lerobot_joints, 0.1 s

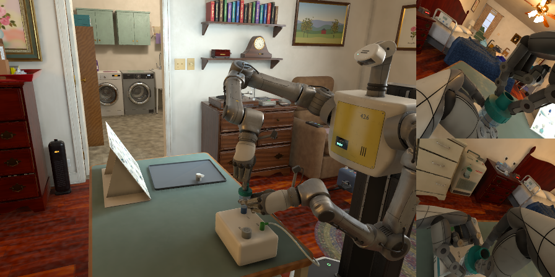R joints 101 51 -100 102 -94 35 -150, 580 -9 196, 0 0 -100, 67 75 0, 7, tips 16 34 134, 17 66 135, 7 49 68, -11 47 60. L joints 4 -2 -8 122 -163 54 -118, 580 -4 143, 43 -83 -34, -89 -46 1, 21, tips 14 -24 134, 16 -73 135, 7 -48 67, -11 -47 60. Torso joints 656. Base. Camera 1042 799 658, -35 -89 -31, -93 36 2
{"right_j1.pos": 101.4, "right_j2.pos": 50.6, "right_j3.pos": -99.6, "right_j4.pos": 102.3, "right_j5.pos": -93.5, "right_j6.pos": 34.9, "right_j7.pos": -149.7, "right_grip.pos": 7, "right_thumb_x.pos": 15.8, "right_thumb_y.pos": 33.9, "right_thumb_z.pos": 133.8, "right_index_x.pos": 16.9, "right_index_y.pos": 65.9, "right_index_z.pos": 135.1, "right_middle_x.pos": 7.2, "right_middle_y.pos": 48.6, "right_middle_z.pos": 67.8, "right_ring_x.pos": -11.0, "right_ring_y.pos": 47.0, "right_ring_z.pos": 60.2, "left_j1.pos": 3.8, "left_j2.pos": -2.0, "left_j3.pos": -7.5, "left_j4.pos": 122.0, "left_j5.pos": -162.5, "left_j6.pos": 53.9, "left_j7.pos": -118.2, "left_grip.pos": 20, "left_thumb_x.pos": 14.2, "left_thumb_y.pos": -23.8, "left_thumb_z.pos": 133.9, "left_index_x.pos": 16.3, "left_index_y.pos": -73.1, "left_index_z.pos": 135.3, "left_middle_x.pos": 7.4, "left_middle_y.pos": -48.3, "left_middle_z.pos": 67.3, "left_ring_x.pos": -10.9, "left_ring_y.pos": -47.0, "left_ring_z.pos": 60.3, "t1.pos": 655.7, "forward.pos": 0.0, "left.pos": 0.0, "turn_left.pos": 0.0}

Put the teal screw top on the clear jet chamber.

{"right_j1.pos": 104.3, "right_j2.pos": 48.2, "right_j3.pos": -98.9, "right_j4.pos": 106.2, "right_j5.pos": -107.8, "right_j6.pos": 44.5, "right_j7.pos": -119.4, "right_grip.pos": 0, "right_thumb_x.pos": 14.8, "right_thumb_y.pos": 49.8, "right_thumb_z.pos": 128.8, "right_index_x.pos": 19.9, "right_index_y.pos": 49.9, "right_index_z.pos": 129.1, "right_middle_x.pos": 7.2, "right_middle_y.pos": 48.6, "right_middle_z.pos": 67.7, "right_ring_x.pos": -11.0, "right_ring_y.pos": 47.0, "right_ring_z.pos": 60.2, "left_j1.pos": 3.9, "left_j2.pos": -1.9, "left_j3.pos": -7.5, "left_j4.pos": 122.0, "left_j5.pos": -162.5, "left_j6.pos": 54.0, "left_j7.pos": -118.2, "left_grip.pos": 5, "left_thumb_x.pos": 10.2, "left_thumb_y.pos": -47.0, "left_thumb_z.pos": 127.8, "left_index_x.pos": 19.3, "left_index_y.pos": -51.3, "left_index_z.pos": 127.5, "left_middle_x.pos": 7.4, "left_middle_y.pos": -48.3, "left_middle_z.pos": 67.2, "left_ring_x.pos": -10.9, "left_ring_y.pos": -47.1, "left_ring_z.pos": 60.3, "t1.pos": 655.4, "forward.pos": 0.0, "left.pos": 0.1, "turn_left.pos": 0.0}
